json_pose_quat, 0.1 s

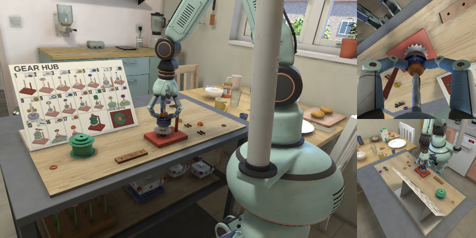R 325 124 113, 1 0 -100, 91 40 1, 38, tips 0 -27 132, 23 13 132, -24 14 132. Base. Camera -295 715 466, 62 -68 -39, -71 -70 8
{"arm": {"position": [0.325, 0.124, 0.113], "rotation": [0.003, 0.546, 0.838, 0.003], "gripper": 0.038, "thumb": [0.000, -0.027, 0.132], "index": [0.023, 0.013, 0.132], "middle": [-0.024, 0.014, 0.132]}, "base": [0.000, 0.000, 0.000]}

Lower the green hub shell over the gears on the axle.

{"arm": {"position": [0.325, 0.124, 0.119], "gripper": 0.045, "thumb": [0.000, -0.032, 0.133], "index": [0.028, 0.016, 0.133], "middle": [-0.029, 0.017, 0.133]}}
